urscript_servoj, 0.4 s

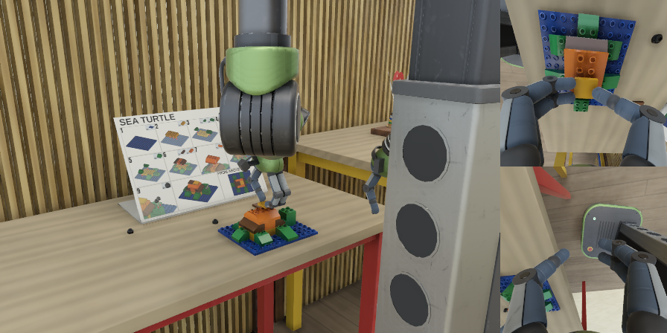R joints -27 -41 118 -17 -39 -154, 241 -161 77, -1 0 -100, -98 -18 1, 42, tips 0 -30 145, 12 30 147, -12 29 146. L joints -34 -12 100 -32 -61 -125, 402 65 76, 1 0 -100, 98 20 1, 21, tips 0 20 129, 12 -18 130, -12 -18 131. Torso joints 743. Base. Camera -451 475 438, 88 -38 -27, -40 -92 -1
servoj([-0.4708, -0.7233, 2.0539, -0.2925, -0.6791, -2.6848]) # right
rq_move(170) # right
set_thumb([0.000, -0.030, 0.145]) # right
set_index([0.012, 0.030, 0.147]) # right
set_middle([-0.012, 0.029, 0.146]) # right
servoj([-0.5971, -0.2065, 1.7375, -0.5609, -1.0587, -2.1847]) # left
rq_move(212) # left
set_thumb([0.000, 0.020, 0.129]) # left
set_index([0.012, -0.018, 0.130]) # left
set_middle([-0.012, -0.018, 0.131]) # left
set_torso([0.743])
set_base([0.000, 0.000, 0.0000])

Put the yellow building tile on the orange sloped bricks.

rq_move(168) # right
servoj([-0.6041, -0.2095, 1.7233, -0.5791, -1.0385, -2.1619]) # left
rq_move(242) # left
set_thumb([0.000, 0.017, 0.128]) # left
set_index([0.012, -0.017, 0.129]) # left
set_middle([-0.012, -0.016, 0.130]) # left
set_base([0.000, 0.000, 0.0001])
